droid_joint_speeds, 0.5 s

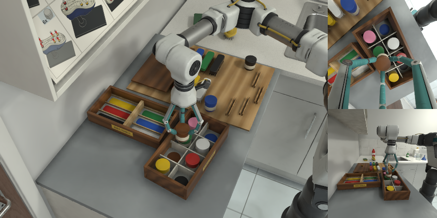R joints 91 37 -86 102 -89 94 141, 469 -78 128, -1 -1 -100, -25 97 -1, 42, tips 0 -26 199, 25 15 199, -23 15 199. Torso joints 417. Base. Camera 301 682 1087, 20 -64 -74, -96 -29 0

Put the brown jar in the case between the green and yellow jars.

[0.00, -0.11, -0.01, -0.10, 0.00, -0.01, 0.01, 0.84, 0.000, 0.000, 0.000, 0.000, 0.000, 0.000, 0.000, 0.000, 0.000, 0.002, 0.000, 0.000, 0.000]
